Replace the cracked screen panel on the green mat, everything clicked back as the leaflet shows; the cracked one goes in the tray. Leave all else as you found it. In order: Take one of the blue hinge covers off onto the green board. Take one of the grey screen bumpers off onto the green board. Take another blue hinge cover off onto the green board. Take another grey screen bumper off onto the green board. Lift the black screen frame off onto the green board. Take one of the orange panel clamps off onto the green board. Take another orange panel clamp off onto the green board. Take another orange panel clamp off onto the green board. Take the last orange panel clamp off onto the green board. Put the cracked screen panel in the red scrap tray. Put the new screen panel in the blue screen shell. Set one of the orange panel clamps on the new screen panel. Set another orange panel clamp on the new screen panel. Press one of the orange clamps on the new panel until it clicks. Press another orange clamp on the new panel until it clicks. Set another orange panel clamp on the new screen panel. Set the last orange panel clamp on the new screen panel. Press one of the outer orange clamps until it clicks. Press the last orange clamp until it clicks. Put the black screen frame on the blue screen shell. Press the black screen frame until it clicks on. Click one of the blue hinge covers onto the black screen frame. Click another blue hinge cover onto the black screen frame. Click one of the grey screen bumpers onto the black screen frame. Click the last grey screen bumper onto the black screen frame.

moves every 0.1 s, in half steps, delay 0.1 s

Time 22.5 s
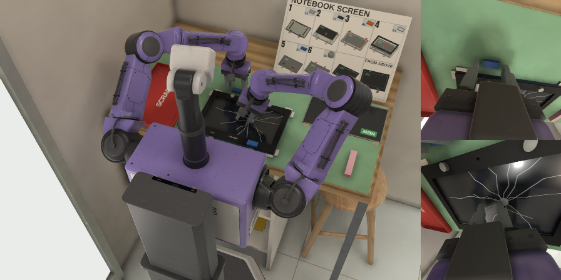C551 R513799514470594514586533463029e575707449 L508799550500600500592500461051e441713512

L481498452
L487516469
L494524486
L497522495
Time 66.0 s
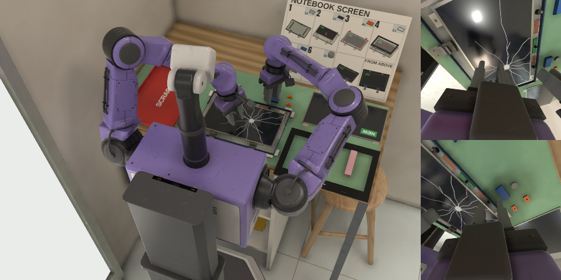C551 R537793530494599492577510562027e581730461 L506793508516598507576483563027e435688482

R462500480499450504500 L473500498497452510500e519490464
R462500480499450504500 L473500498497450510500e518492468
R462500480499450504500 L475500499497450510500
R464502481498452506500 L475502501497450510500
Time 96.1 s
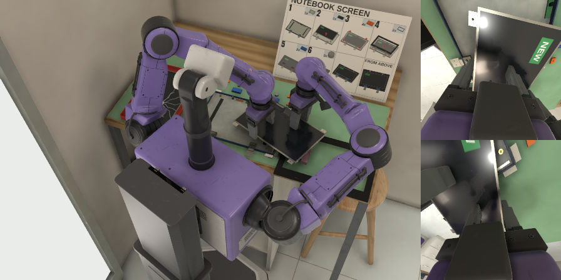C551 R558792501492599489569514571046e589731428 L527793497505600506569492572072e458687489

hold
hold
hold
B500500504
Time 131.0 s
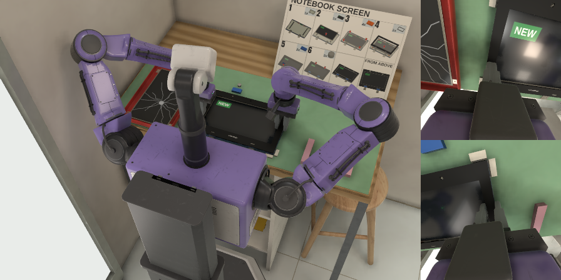C551 R545800504500600500592500461018e593720440 L478797522500600500592500461000e403706505

R500512500 L501518502
R500514500 L500516500
R500516500
hold
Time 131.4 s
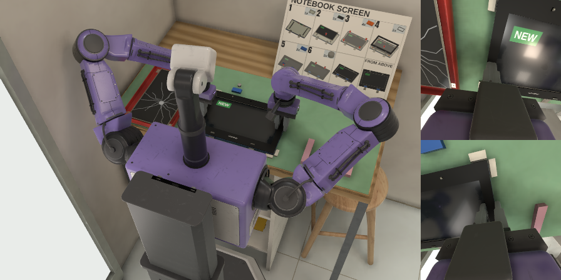C551 R545800504500600500592500461018e593720440 L478799522500600500592500461000e404708507

R500508500 L499508502
R500504500 L499502502
hold
hold
hold
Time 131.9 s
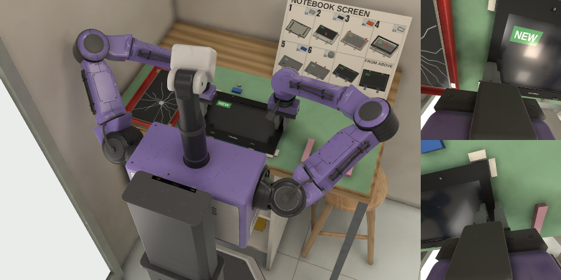C551 R545800504500600500592500461018e593720440 L478799522500600500592500461000e404708507

R500502500500500500512 L499498502500500500540
R499498502 L501492502500500500540
R498486506 L510480509500500500538
R497472516e494496505 L521472519
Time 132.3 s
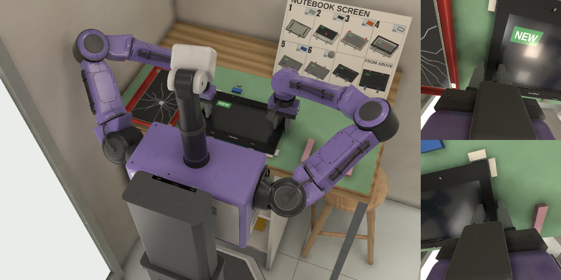C551 R545801504500600500592500461030e593720440 L478799523500600500592500461040e404708507

R496466541e485496523 L544474541
R493472569e471502546 L567484562
R490482600e456508568 L587494583
R490494616 L600500596
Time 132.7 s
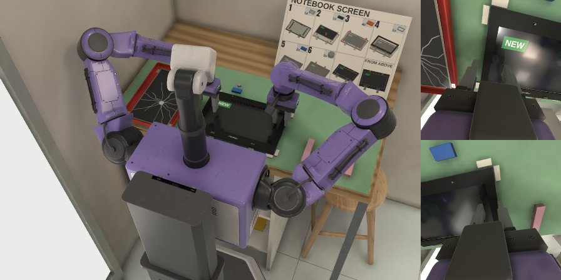C551 R545796509500600500592500461030e591719442 L483795528500600500592500461053e409707508

R487498617 L601502594e602536537
R488500607 L595500586e597540532
R489502591502498501500 L580500573e582540525
R492504575 L567502560
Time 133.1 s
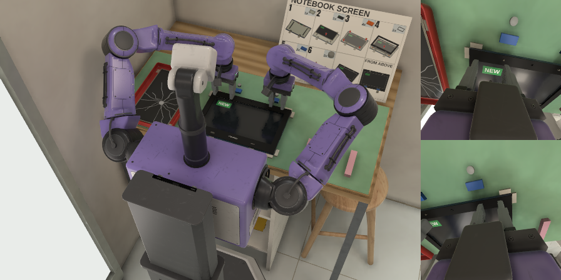C551 R543795527500600499592500461030e582722455 L499795542499600499592500461053e425712514

R494510555 L549510544
R495514536 L532516531
R498514520 L518514518
L508510509
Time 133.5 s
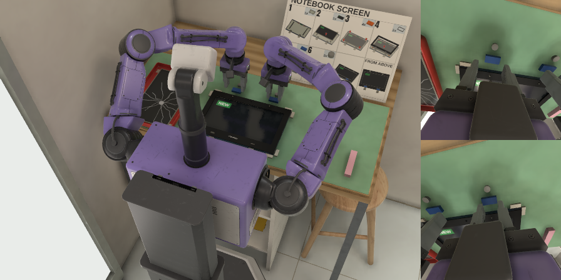C551 R542796537500600499592500462030e576725462 L508796551500600499592500461053e435717516

hold
R500500500
hold
hold
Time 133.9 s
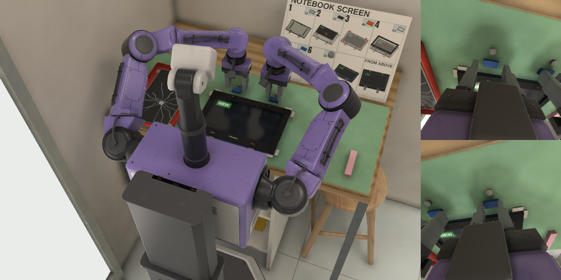C551 R542798538500600500592500462030e575726463 L509797552500600500592500461053e436718517

R501510498500500500523 L500510500
R501518498 L500518500
R501524498 L500526500500502500500
R500522500 L500524500
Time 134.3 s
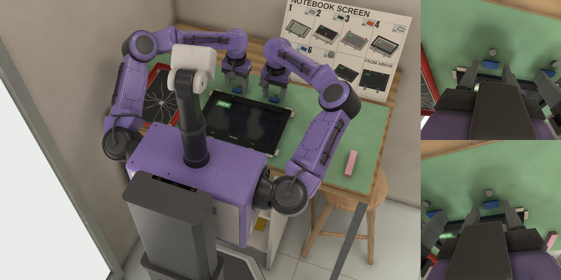C551 R542799538500600500592500462053e575726463 L509799552500600500592500461053e436718517

R500516500
hold
hold
R500500500500502500500
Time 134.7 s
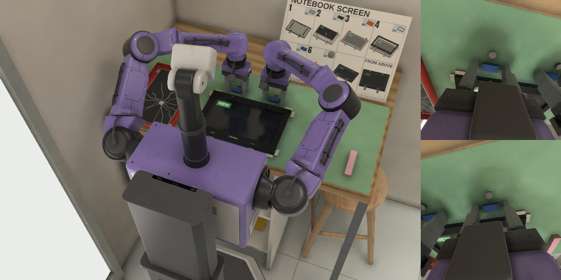C551 R542802538500600500592500462053e576727463 L509801552500600500592500460053e437719518

R500500500
hold
hold
R500500500500500500460 L500500500500500500460
R500500500500500500460 L500500500500500500460
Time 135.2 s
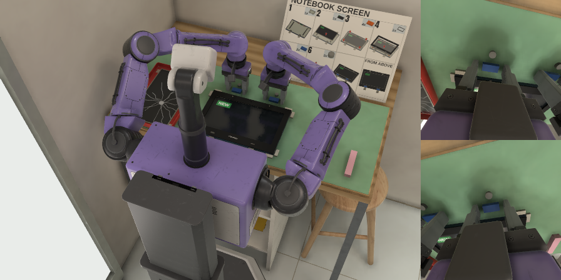C551 R542802538500600500592500461053e575727463 L509802552500600500592500460053e437719518

R500500500500500500460 L500500500500500500461
R500500500500500500490
R499492496500500500490 L499492496
R497478491500500500490e507492492 L497478491
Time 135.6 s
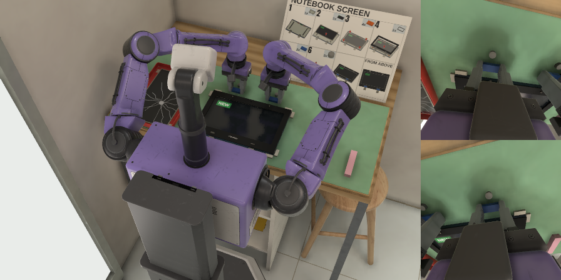C551 R542802538500600500592500461035e575727463 L509802552500600500592500460036e437719518

R489466474e512480481 L489466474
R477460447e521468467 L477460447
R464466418e526458456 L464468418e448454478
R453478394e529454446 L452478396e439452473
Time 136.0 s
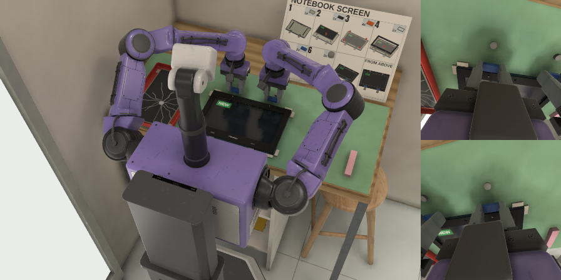C551 R540797533500600500592500461035e577725461 L507797547500600500592500460036e434716516

R448490377e528456444 L447490379e436454470
R446498370e525460445 L444498374e440454465
R446500370e520462448 L443500372498498501500e444458464
R445500372e515466450 L444500374e449462461
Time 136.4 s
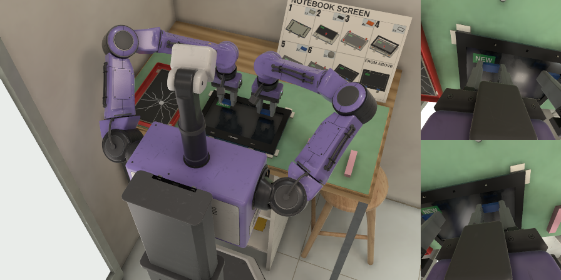C551 R532795515500600501592500461035e582718452 L499795529501600501592500460036e425708511

R449500380e509468457 L446500381e455466463
R452500389e505472462 L452500391e461470465
R460500404e503476470 L458500406e468476469
R466500421e501480475 L466502421e475480473
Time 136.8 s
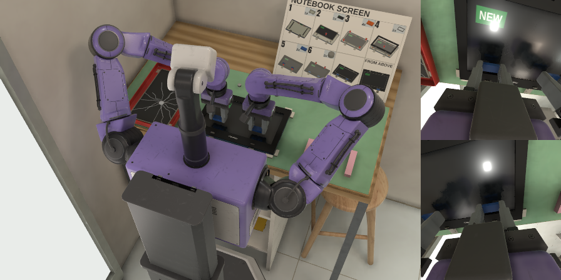C551 R524795496500600501592500461035e584712445 L491795510500600500592500461036e417702505

R474502440 L473504439e483486480
R481506459 L481506459e489492488
R489508476 L489506476
R495506488
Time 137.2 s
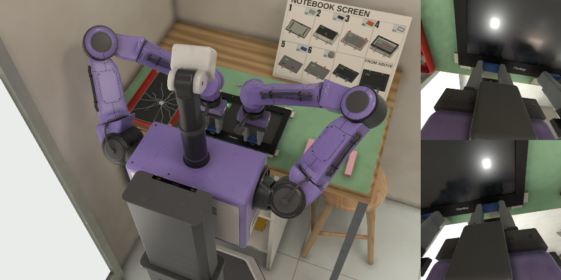C551 R520795486500600500592500461035e584710442 L487795501500600500592500461036e413699501

hold
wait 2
R500502500 L501502498
R500506500 L501506496
R501512498 L501512496
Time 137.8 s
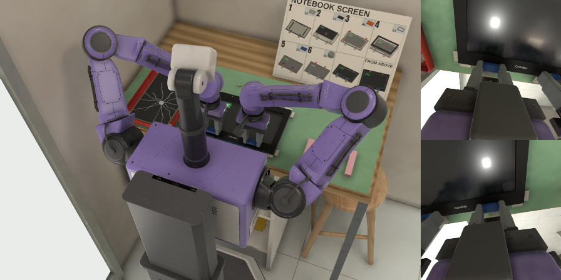C551 R519796486500600500592500461035e584709442 L486796500500600500592500461036e413699501

R501516498 L501516498
L500514500
R500508500
hold
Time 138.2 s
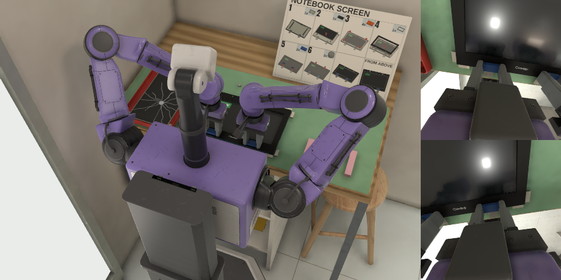C551 R519798485500600500592500461035e583710442 L486798500500600500592500461036e414699501

hold
R500508500 L500508500
R500512500 L500512500
R500516500 L500516500
R500518500 L500518500
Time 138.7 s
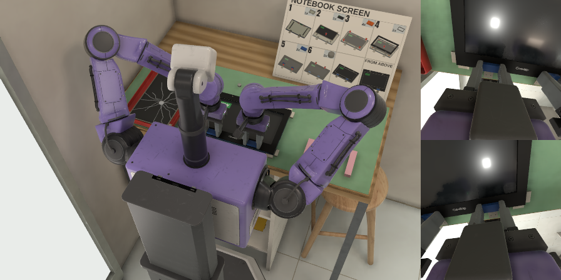C551 R519798485500600500592500461035e583710443 L486798500500600500592500461036e415699502

hold
hold
R500510500 L501510498
R500504500 L501504498
R500502500 L501502498
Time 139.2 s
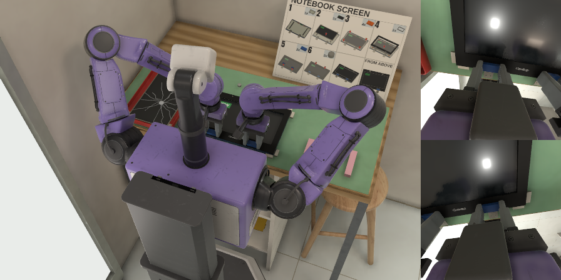C551 R519798485500600501592500461035e583710443 L486798500500600500592500461036e415699502

hold
hold
hold
R500500500500500500515 L501500498500500500515
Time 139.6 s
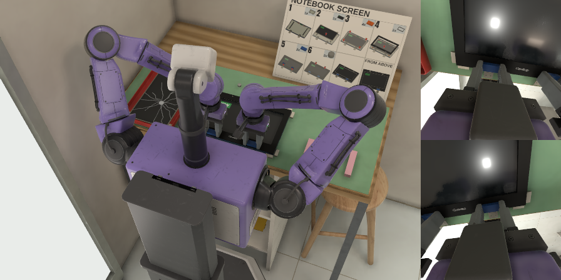C551 R519798485500600500592500461035e583710442 L486798500500600500592500461036e415699501

R500498500 L500498500
R505488510 L505488512
R511478524e504502499 L511478526e496506507
R523478555e506510508 L525478556e505514518
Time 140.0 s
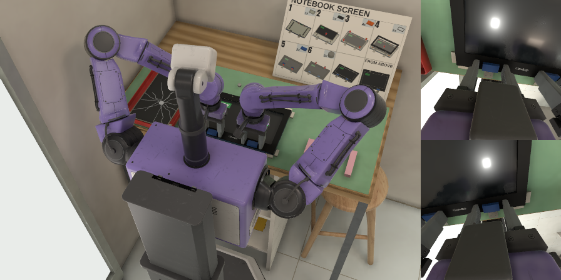C551 R520798486500600500592500461050e583710442 L487797500500600500592500461051e415699501

R536484582e504520520 L536486582e518522529
R548494609e498528533 L546494610e533530537
R556498626e493532542 L554500625e544534541
R558500633e489536549 L556500632e550540540
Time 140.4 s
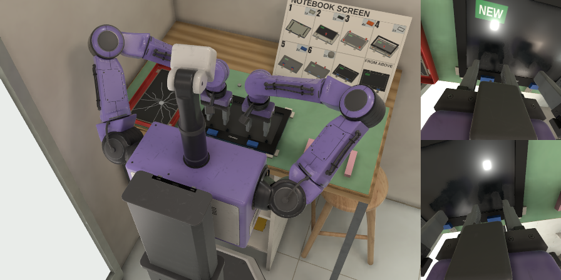C551 R525795499500600500592500461050e584712445 L492795513500600500592500461051e417702505

R557500635e484538554 L557500635e557542540
R560502633e479540556 L557500635e561546540
R558502633e472542558 L558500633e564550536
R556502624e468542557 L554502625
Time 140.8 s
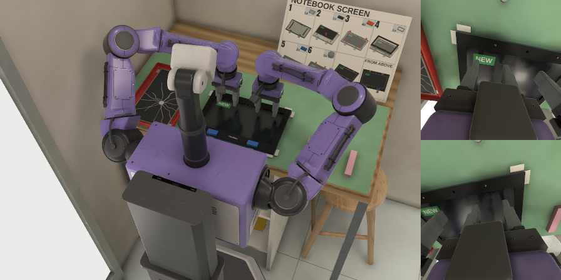C551 R534795520500600499592500461050e582718453 L501795534500600499592500461051e425709512

R549500613e465542554 L549502613
R542500596e464536548 L542502596
R534504581e466536542 L534504579
R526510560 L526510558
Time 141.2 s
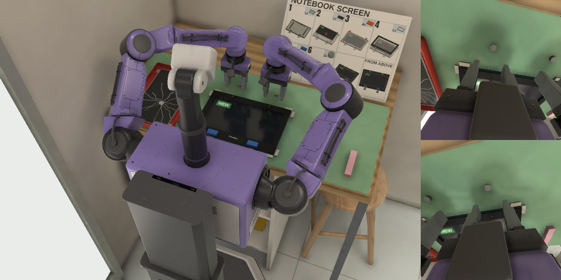C551 R542795538500600499592500461050e576725461 L509795552500600499592500461051e435717516

R517516539 L517516539
R508514521 L510514522
hold
hold
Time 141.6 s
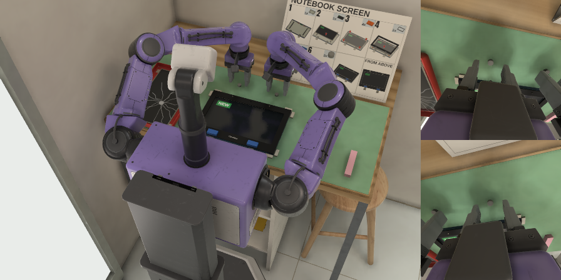C551 R545797544500600500592500461050e573729466 L511797558500600500592500461051e441722518

hold
hold
R498512501500500500482 L500510500500500500482
R498520501 L499520502
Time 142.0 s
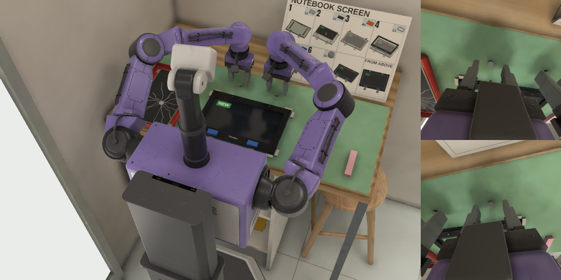C551 R545798544500600500592500461050e572729466 L511798559500600500592500461048e441722518

R498526501 L499526502
R499524502 L499524502
R500516500
hold
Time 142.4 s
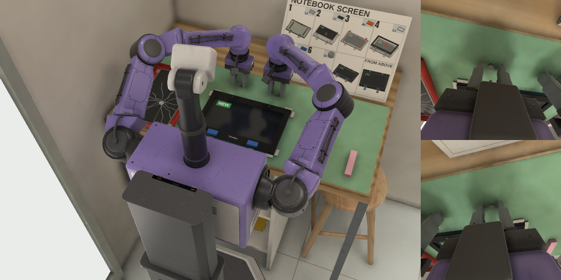C551 R545801545500600500592500461032e572731467 L511801559500600500592500461033e441723519

L501502498
hold
hold
hold
R500500500500500500468 L500500500500500500467
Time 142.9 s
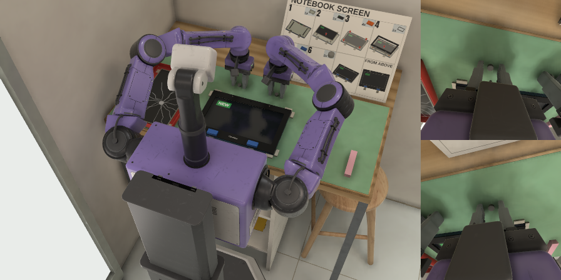C551 R545802544500600500592500461032e572731467 L511802559500600500592500461033e441724519

hold
hold
hold
R499492498 L499492498
R497480495 L497480495
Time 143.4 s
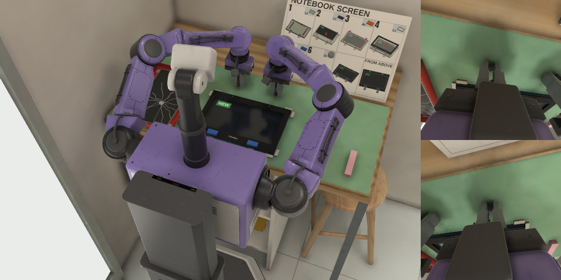C551 R545802544500600500592500461013e572731467 L511802559500600500592500461013e441724519

R491466481 L493468481
R483460461e518468474 L484462462
R473464444e525464466 L476466442
R468476434e528466465 L471476430
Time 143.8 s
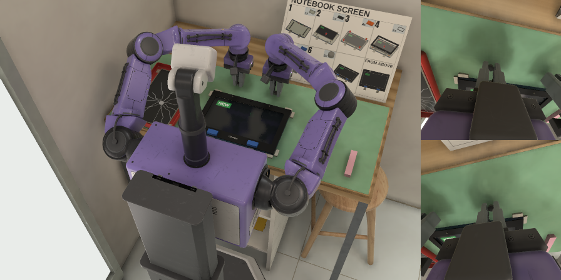C551 R543797541500600500592500461013e573728465 L510797556500600500592500461013e440721518

R466488433e525470466 L471488430
R471496439 L475496438
R477502451 L481502452e471482491
R487508467 L487506467e482492497
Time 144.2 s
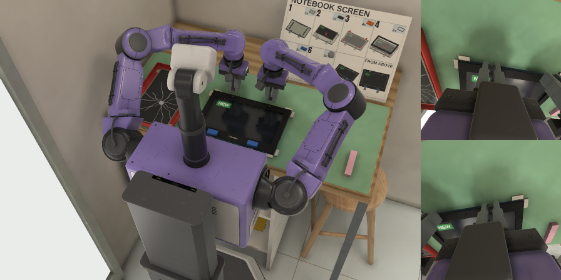C551 R538795531500600500592500461013e577723460 L506795545500600501592500461013e433714515

R493510481 L492508479
hold
L499504496
R498502499
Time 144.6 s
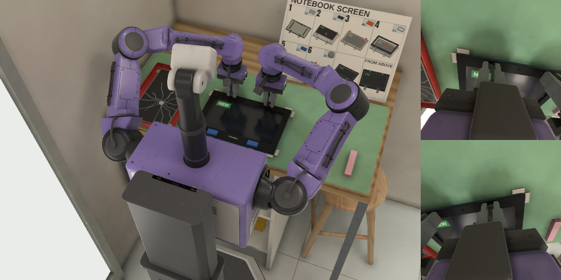C551 R537796528500600500592500461013e579721458 L505796542500600500592500461013e431713514

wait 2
R500504500 L500504500
R500508500 L500508500
R500512500 L500514500
R498516499 L500516500
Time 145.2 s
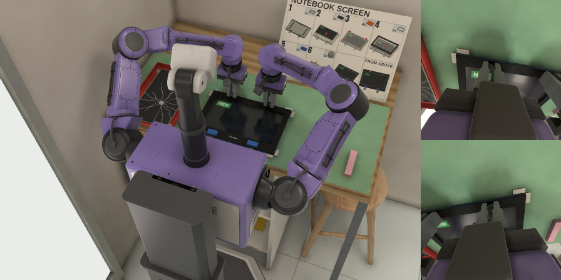C551 R537797528500600500592500461013e579722458 L505797542500600500592500461013e431713514

hold
hold
hold
R500508500 L500508500
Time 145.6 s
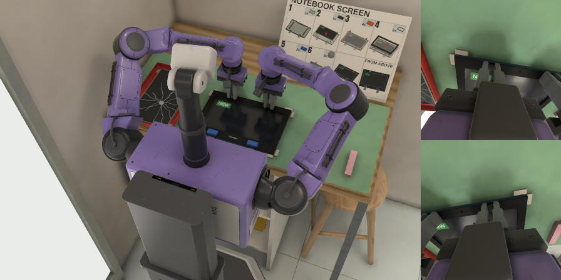C551 R537799528500600500592500461013e579722458 L505798542500600500592500461013e431713515

R500512500 L500512500
R500516500 L500516500
R500520500 L500518500
hold
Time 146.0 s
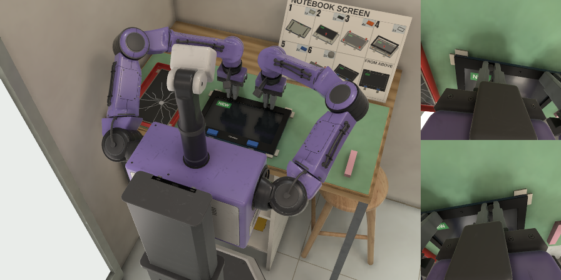C551 R537799528500600501592500461013e579722458 L505799542500600501592500461013e431713515

R500518500
R500510500 L500510500
R500504500 L500504500
L500502500
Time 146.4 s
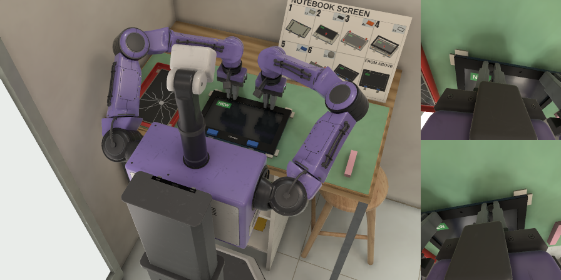C551 R537799528500600501592500461013e579722459 L505799542500600501592500461013e431713515

R498502499
hold
hold
R498502499500500500537 L500500500500500500537
R500498500 L500496500
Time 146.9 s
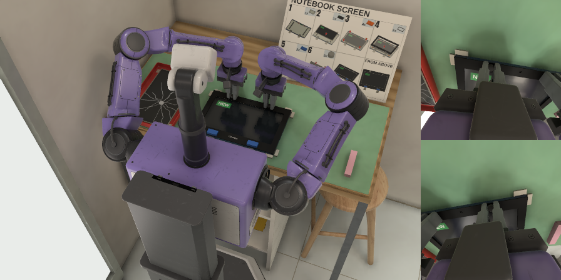C551 R537799528500600500592500461013e578722458 L505799542500600500592500461013e431713515

R500482500 L500482500
R501462498e503490490 L498464499
R500436485e506476479 L492438491e477478487
R501418471e511466466 L479418481e463468478
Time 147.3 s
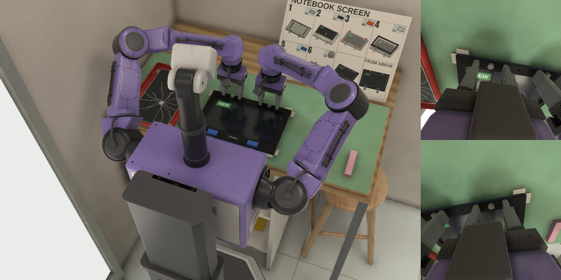C551 R537796528500600500592500461050e578721458 L505796542500600500592500461050e431712514

R500408446e518452447 L460408461e443458468
R501410421e525450430 L440410444e425454458
R501424400e533454418 L427426432
R503442394e536462415 L422444426
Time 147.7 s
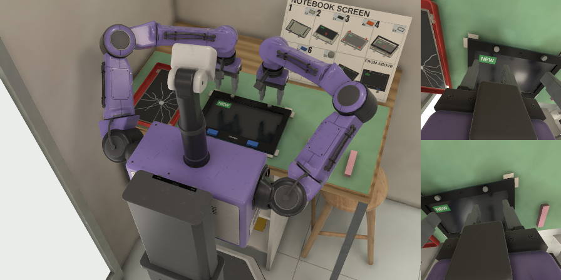C551 R537782519500600501592500461050e581715451 L498782536500600501592500461050e423706510

R502462398e534474423 L425462429
R503476409 L434478436
R503486423 L445488448
R502494440 L456494459
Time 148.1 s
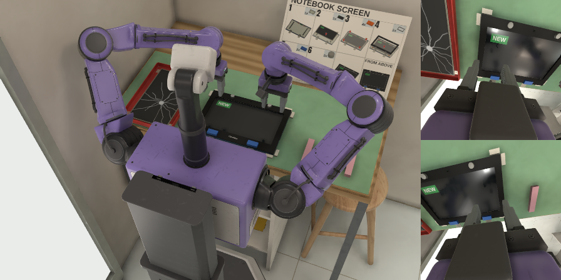C551 R537776504500600501592500461050e587710438 L487776525501600501592500461050e409702503

R502498461 L470498474
hold
hold
hold
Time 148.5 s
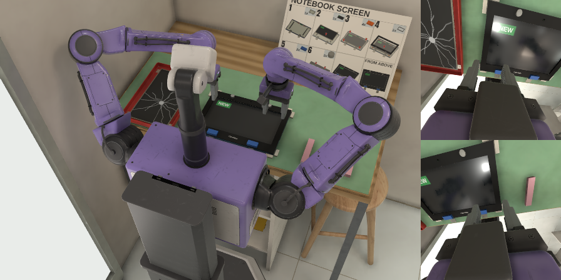C551 R537775497500600501592500461050e589709432 L482775521500600501592500461050e403701500

hold
L501500498
hold
hold
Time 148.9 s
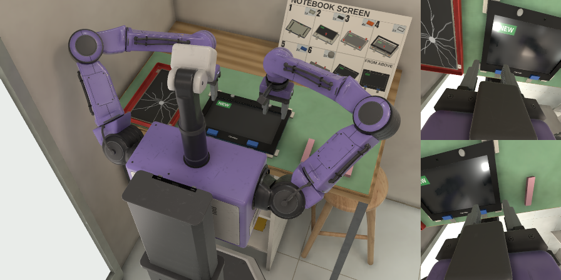C551 R537775497500600500592500461050e589709432 L482775521500600500592500461050e403701500

hold
hold
hold
hold
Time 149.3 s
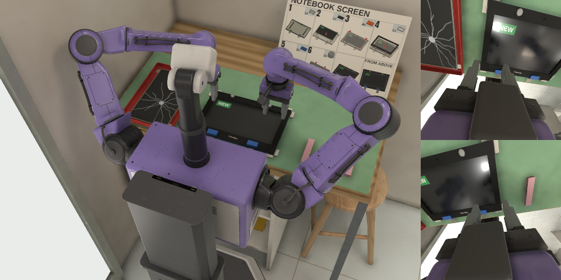C551 R537775497500600500592500461050e589709432 L482775521500600500592500461050e403701500

done
